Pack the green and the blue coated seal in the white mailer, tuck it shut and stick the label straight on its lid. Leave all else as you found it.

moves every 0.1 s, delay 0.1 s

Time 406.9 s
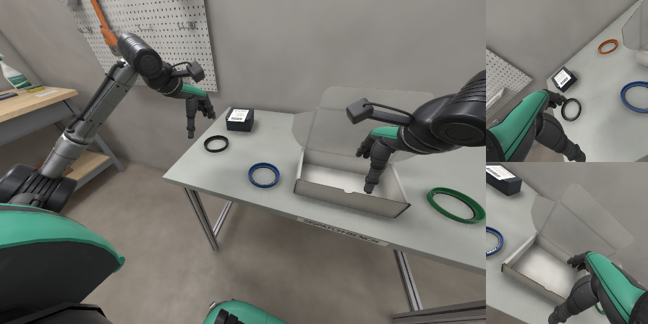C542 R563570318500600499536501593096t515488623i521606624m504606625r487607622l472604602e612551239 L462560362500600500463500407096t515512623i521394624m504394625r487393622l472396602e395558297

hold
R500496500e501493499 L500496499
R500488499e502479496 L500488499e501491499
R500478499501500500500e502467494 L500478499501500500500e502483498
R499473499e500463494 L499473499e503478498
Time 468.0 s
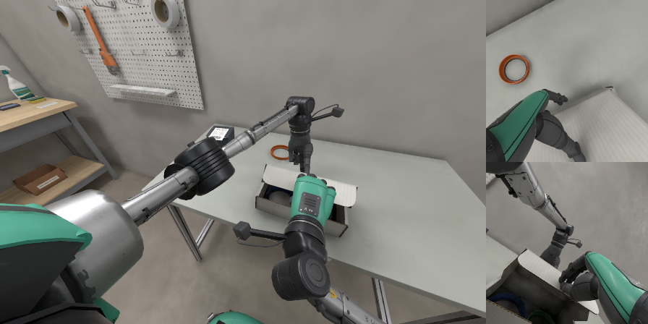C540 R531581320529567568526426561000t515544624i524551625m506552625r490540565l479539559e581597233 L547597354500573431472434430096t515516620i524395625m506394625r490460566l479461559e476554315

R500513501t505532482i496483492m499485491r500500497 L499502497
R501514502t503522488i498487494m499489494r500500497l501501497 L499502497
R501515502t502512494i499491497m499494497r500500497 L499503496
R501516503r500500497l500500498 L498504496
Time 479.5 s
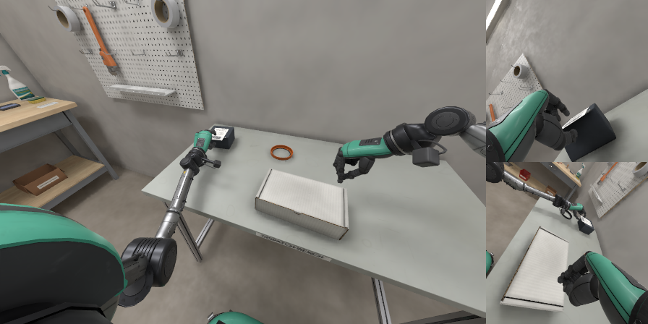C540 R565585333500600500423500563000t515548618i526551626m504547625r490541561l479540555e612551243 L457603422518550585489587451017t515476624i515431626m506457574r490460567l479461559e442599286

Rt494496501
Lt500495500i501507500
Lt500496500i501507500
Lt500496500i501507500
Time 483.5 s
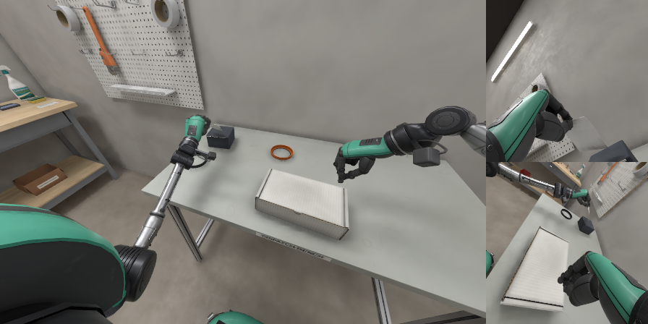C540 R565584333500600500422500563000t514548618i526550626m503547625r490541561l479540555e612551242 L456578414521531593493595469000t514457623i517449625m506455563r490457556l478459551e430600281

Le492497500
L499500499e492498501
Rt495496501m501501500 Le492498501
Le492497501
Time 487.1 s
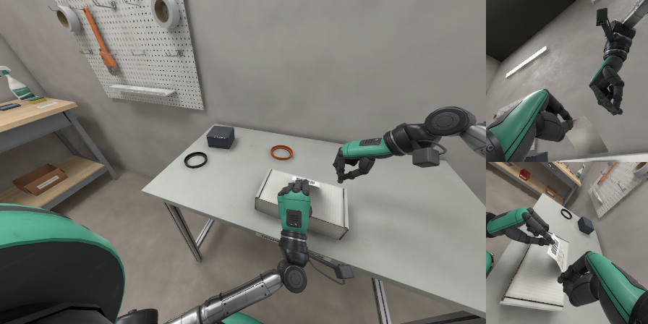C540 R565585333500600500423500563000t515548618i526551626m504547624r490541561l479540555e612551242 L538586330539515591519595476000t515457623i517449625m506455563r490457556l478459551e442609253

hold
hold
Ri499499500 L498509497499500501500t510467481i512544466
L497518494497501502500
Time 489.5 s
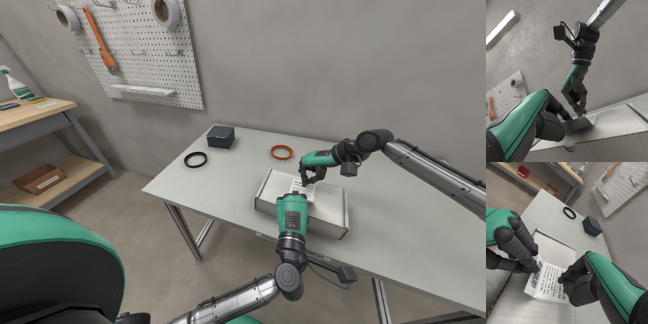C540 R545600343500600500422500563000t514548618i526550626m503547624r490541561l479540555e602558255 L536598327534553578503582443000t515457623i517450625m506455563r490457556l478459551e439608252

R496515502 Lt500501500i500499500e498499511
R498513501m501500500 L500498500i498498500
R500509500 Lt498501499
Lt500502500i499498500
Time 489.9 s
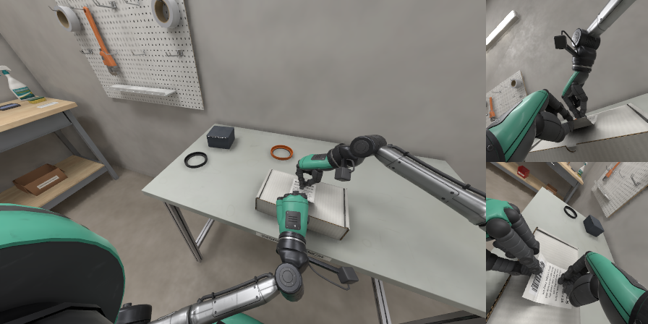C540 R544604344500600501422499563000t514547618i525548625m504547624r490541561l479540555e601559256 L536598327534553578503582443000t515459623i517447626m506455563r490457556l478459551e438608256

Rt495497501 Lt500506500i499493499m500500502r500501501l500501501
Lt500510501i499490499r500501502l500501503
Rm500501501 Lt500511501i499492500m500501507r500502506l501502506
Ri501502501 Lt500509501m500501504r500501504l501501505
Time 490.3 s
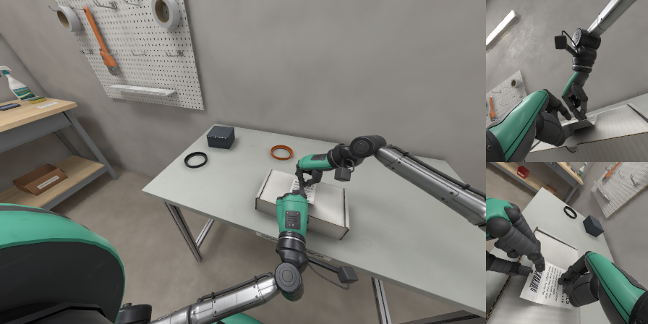C540 R544604344500600501422499563000t515547618i525548625m504547624r490541561l479540555e601560256 L536598328534553578503582443004t515467624i516440625m506455565r490458558l478460552e438608256

Rt495497501 L501500501t501506501m500502505
Rm499501501 Lm500501504r500502503l500500502
Ri501502501 Lr500502503
L502500502t502500501m500500502r500501503l500500502
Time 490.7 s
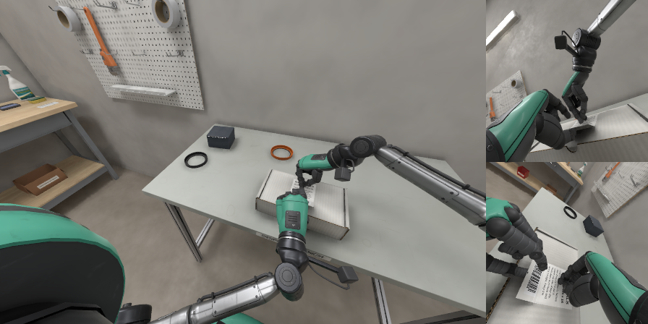C540 R544604344500600501422499563000t515547618i525548625m504546624r490541561l479540555e601560256 L536598328534553578503582443011t514474624i516437625m506458571r490460563l479461557e438608256

Lm500499502
Ri502503501 Lt503499500r500499501l500500502
Lt503499500r500499501
Lt503498500m500500501r500499501
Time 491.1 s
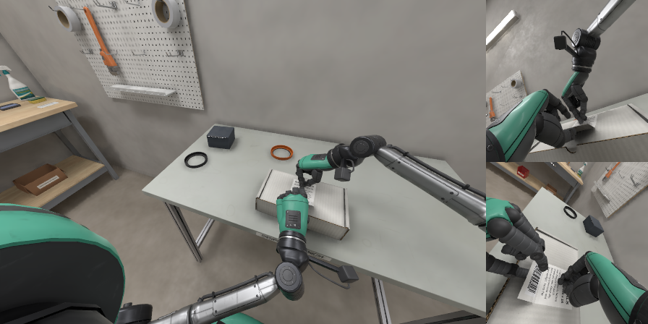C540 R544604344500600501422499563000t514546618i525548625m504546624r490541561l479540555e601560256 L536598328534553578503582443010t514472625i516437625m506457573r490460565l478461559e438608256

Lm500500501
L500500498t502499500e498500502
L497500493e495499500
L495499487t502499500
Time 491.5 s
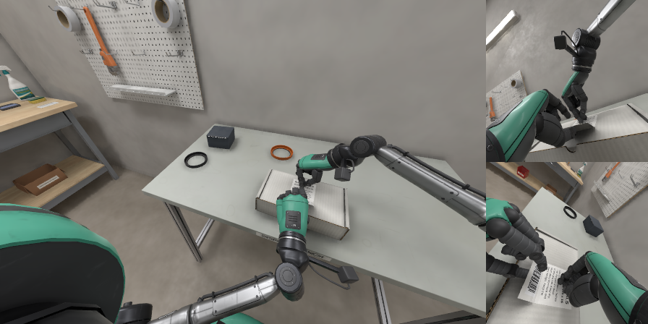C540 R544604344500600501422499563000t514546618i525548625m504546624r490541561l479540555e601560256 L536598327534553578503582443009t515471625i516437625m507457574r490460566l478461560e438608256

Ri502504501m500502501 L493496482t502497499
L491495478t501496499
L490496479t499497499
L492498485t498499500
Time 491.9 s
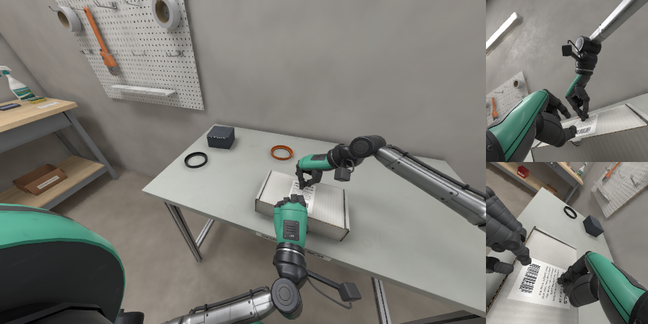C539 R544604345500600501422499563000t514546618i526548625m504546624r490541561l479540555e601560256 L533597320534553578503582443007t517469624i516437625m507457574r490460566l478461560e435608254

L496499493
hold
L501500501
hold
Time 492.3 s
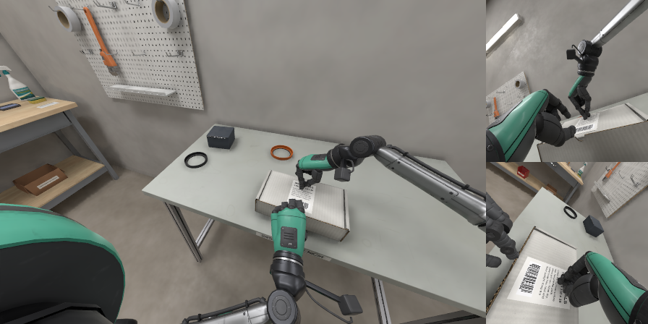C539 R544604344500600501422499563000t514546618i526548625m504546624r490541561l479540555e601560256 L531596317534553578503582443007t515469624i516437625m507457574r490460566l478461560e432608251

R502507499 L498499502
R502501499 L485494508500503500500
R501494498 L470488514500507500500
R497491493 L458484521500511500500
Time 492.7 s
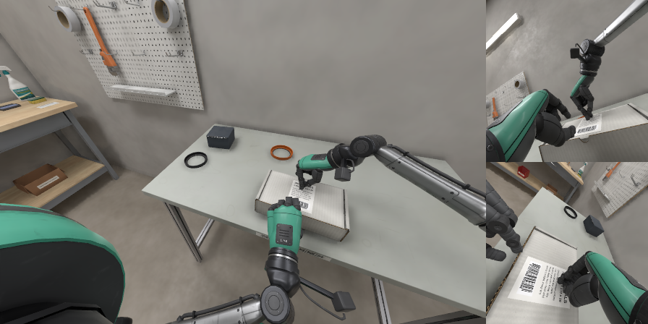C540 R544604344500600500422500563000t514547618i526549625m504547625r490541561l479540555e600559255 L528595318536553577501582443007t515469624i516437625m507457574r490460566l478461560e429607251

R493491487500499500500 L454483526500512500500
R492497482 L455487532500513500500
R493503483500499500500 L458490537500512500500
R496509489 L459492541500512500500
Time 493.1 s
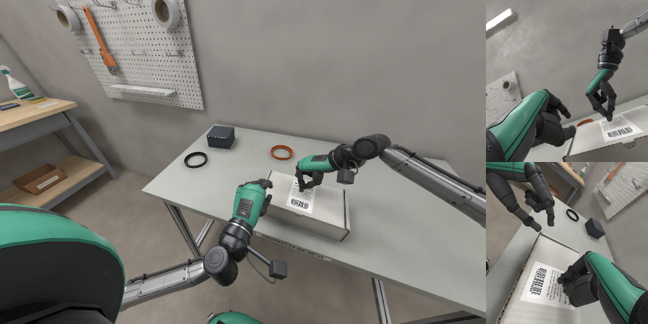C540 R542601338500600500422500562000t514547618i526549625m504547625r490541561l479540555e603559253 L511589329549553569491582444007t515469624i516437625m507457574r490460566l478461560e405596260

R498512496 L459492542500512500500
R500509500 L459493542500512500500e460434522
Re501498501 L460493540501512500500e471439515
R501499500 L466494536501511499500
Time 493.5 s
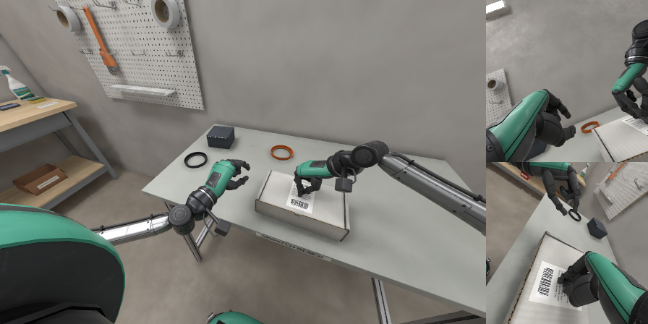C540 R541604337500600501422499562000t514546618i526549625m504546624r490541561l479540555e604560251 L494586345561553559481582446007t515469624i516437625m507457574r490460566l478461560e385571271

R500493498 L473495530500509499500
R496491491 L483497519499505500500
R493493484
R491499479
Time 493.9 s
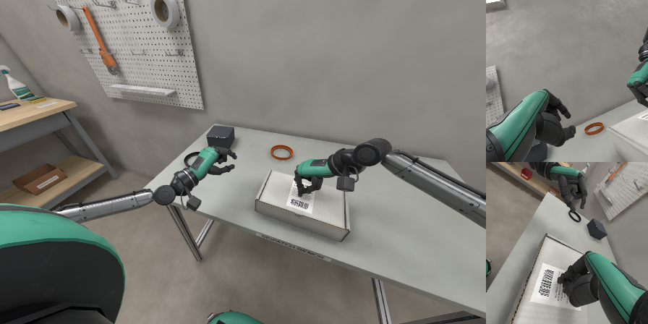C540 R540602334500600500422500562000t514547618i526549625m504547625r490541561l479540555e604559250 L485584355567553552475582448007t515469624i516437625m507457574r490460566l478461560e379558272

R491503479
R494509487
R498512495i500502500
R500509500
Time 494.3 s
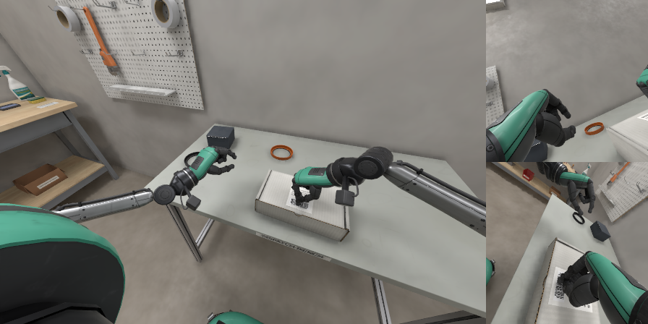C540 R537604328500600500422500562000t514547618i526549625m504547625r490541561l479540555e607560247 L485584355567553552475582448007t515469624i516437625m507457574r490460566l478461560e379557273

hold
R500499500
R501492500
R502484499
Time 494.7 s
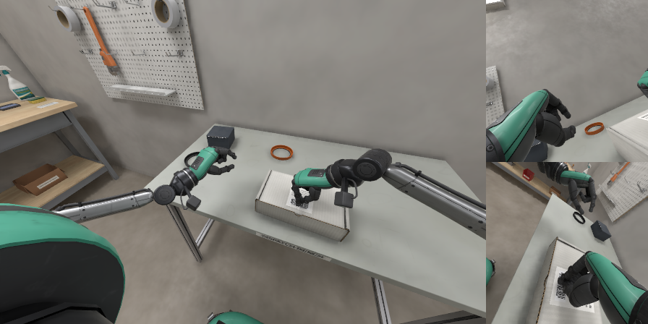C540 R537604328500600500422500562000t514546618i526549625m504547625r490541561l479540555e607560247 L485584355567553552475582448007t515469624i516437625m507457574r490460566l478461560e379557272

R503481499
R502487498
R501494499
hold
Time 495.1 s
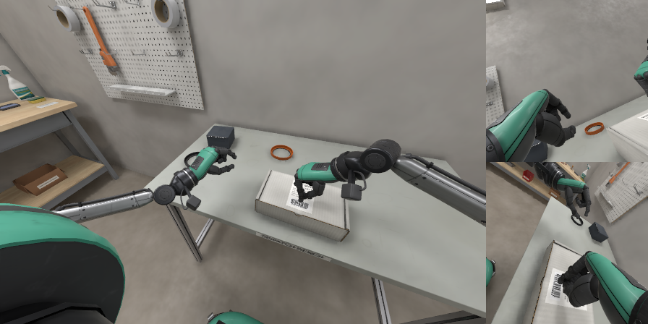C540 R538598327500600500422500562000t514546618i526549625m504547625r490541561l479540555e607558247 L485584355567553552475582448007t515469624i516437625m507457574r490460566l478461560e379557272

hold
Ri502502501
hold
hold
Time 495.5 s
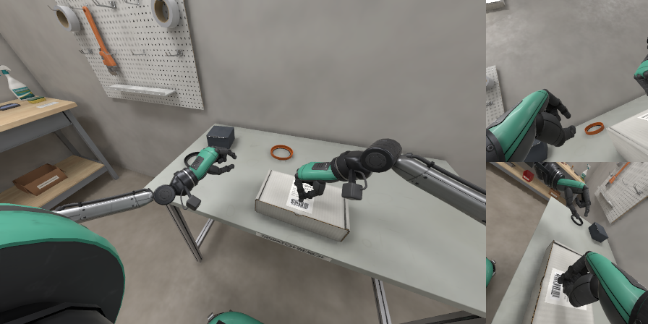C540 R538598327500600500422500562000t514546618i526549625m504547625r490541561l479540555e607558247 L485584355567553552475582448007t515469624i516437625m507457574r490460566l478461560e379557272

L499499499
Ri500501500
L499500499
hold
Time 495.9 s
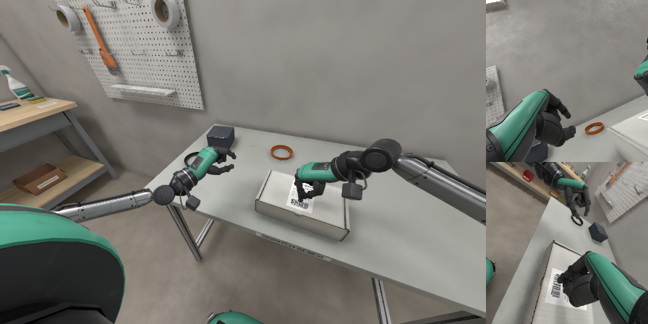C540 R538598327500600500422500562000t514546618i526549625m504547625r490541561l479540555e607558247 L485584355567553552475582448007t515469624i516437625m507457574r490460566l478461560e379557272

hold
hold
R513495496500504500500t495494502i502506502m500503501 Lt500506500i499494500
R527489491500508500500t495479504i503518504m500516503r500500502l500500502 Lt500512500i499489500
R540484487500512500500t495463503i503536503m501536503r500501503l501499503e520487470 Lt500516500i499484500
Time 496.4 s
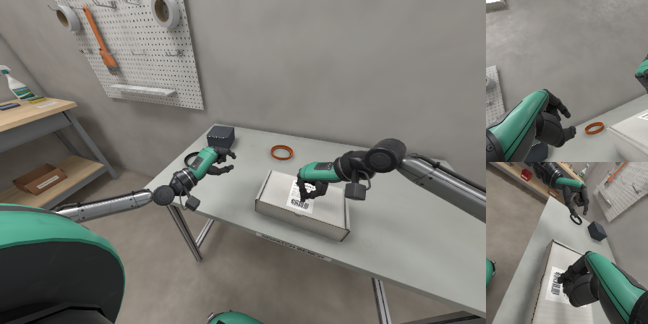C540 R541597326500600500424500565000t514546619i527551626m504548625r490541561l479540555e608558245 L485584354567553552476582448011t515471624i515435625m507457574r490460566l478461560e379557272

R543483485500513500500t497460501i501532501m501535500r500501503e519485467 Lt500517500i500484500
R545482485500514500500t501474500i497523499m501523498r500500502l500499502e517485466 Li500489500
R545482485500514500500t502488500i498513498m501511498r500500502l500500502e515486465
R545483485499514500500t503498501i498510498r500499501e513486465
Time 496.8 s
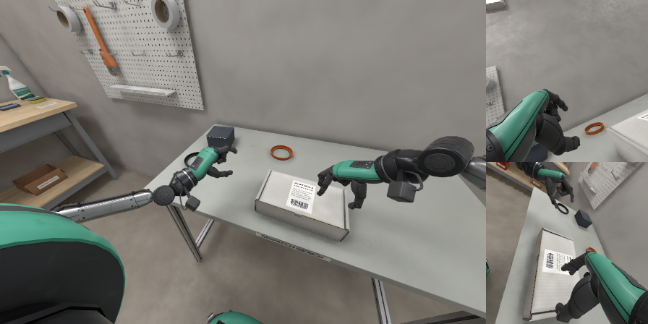C540 R558590321500600501437499578066t511504622i527583629m504585626r490541564l479539558e616553233 L485584355567553552475582448038t515489625i515417626m507457574r490460566l478461560e379557272

R544482485499514500500t502500501i499509497r500499501
R539484487500512500500m501501500
R530488490500509500500t501500501
R517493494499505500500i499499499
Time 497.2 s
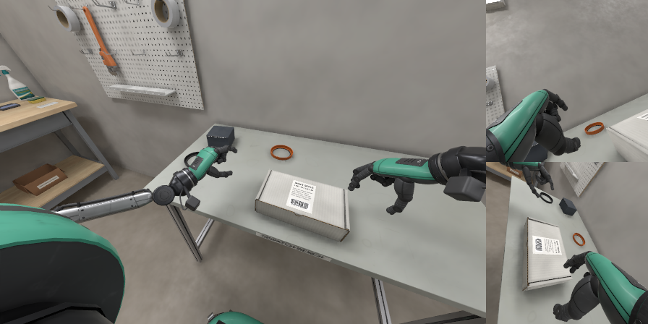C540 R575583316500600501452499588073t513503623i525592627m505589626r490540566l479539560e620547219 L485584355567553552475582448039t515491624i515416626m507457574r490460566l478461560e379557272

Rt501501500i499497499
Rt501501500
R500500501500500499500
Rt501501501i499500500
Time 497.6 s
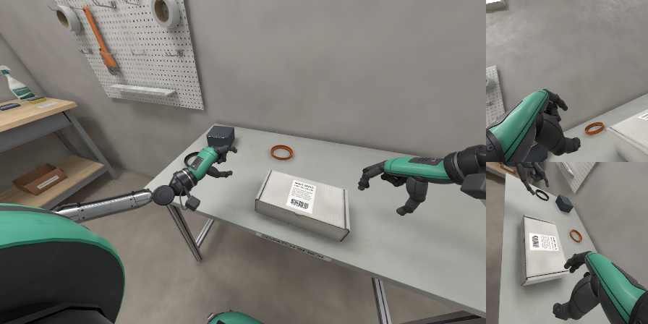C540 R578582315500600500455500589071t514504624i524589626m506589626r490540566l479539560e621546216 L485584355567553552475582448039t515491624i515416626m507457574r490460566l478461560e379557272

hold
hold
hold
hold
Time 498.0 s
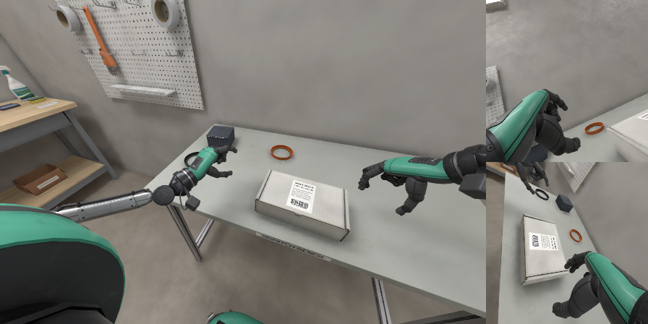C540 R578582315501600500455500589070t515505625i523589626m506589626r490540566l479539560e621546216 L485584355567553552475582448039t515491624i515416626m507457574r490460566l478461560e379557272

hold
hold
hold
hold
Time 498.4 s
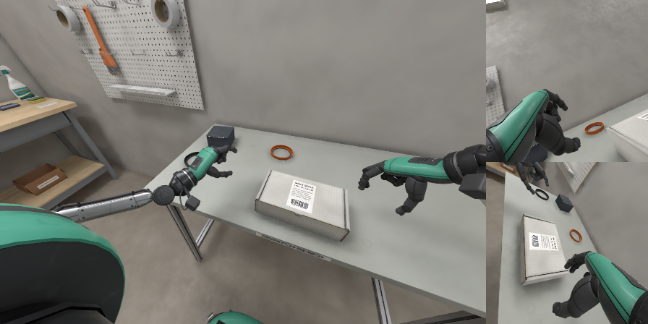C540 R578582315501600500455500589070t515505625i523589626m506589626r490540566l479539560e621546216 L485584355567553552475582448039t515491624i515416626m507457574r490460566l478461560e379557272

done
